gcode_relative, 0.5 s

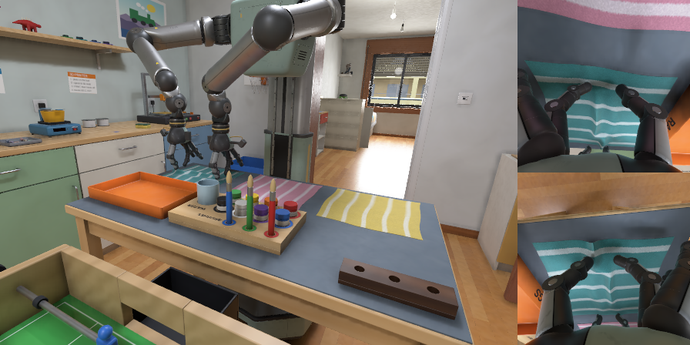R 374 -195 35, -1 1 -100, -99 -16 1, 29, tips 0 -25 145, 23 103 129, 0 22 146, -23 100 132. L 344 -2 30, -1 0 -100, 99 17 -1, 35, tips 0 28 145, 23 -102 129, 0 -26 147, -23 -103 129. Base. Camera 1027 662 318, -77 -56 -29, -59 80 2

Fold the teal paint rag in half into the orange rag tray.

T1 G91 G1 X-1.2 Y0.1 Z-11.1 A0.0 B0.0 C0.0 S29.5
T2 G91 G1 X0.2 Y-0.1 Z-8.2 A0.0 B0.0 C0.0 S35.9
